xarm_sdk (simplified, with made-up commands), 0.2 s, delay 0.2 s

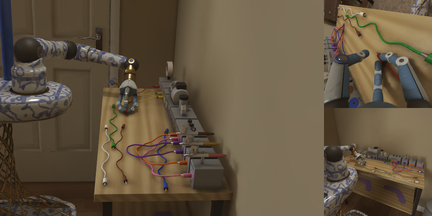R 481 74 24, -11 -76 -64, 9 63 -77, 23, tips 0 -32 147, 12 6 147, -12 7 147. Base. Camera 421 -1585 660, 13 93 -35, 99 -11 6
arm.set_servo_cartesian([481.4, 73.9, 24.1, -129.6, 0.1, 171.7])
arm.set_gripper_position(138)
arm.move_thumb(0.0, -31.8, 146.6)
arm.move_index(11.7, 6.5, 146.5)
arm.move_middle(-11.6, 6.9, 146.6)
base.move(0.0, 0.0, 0.0)

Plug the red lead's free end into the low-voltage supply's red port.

arm.set_servo_cartesian([489.8, 83.1, 23.9, -129.6, 0.4, 174.6])
arm.set_gripper_position(142)
arm.move_thumb(0.0, -31.6, 146.0)
arm.move_index(11.7, 7.2, 147.0)
arm.move_middle(-11.5, 6.6, 147.0)
base.move(0.1, 0.1, 0.0)
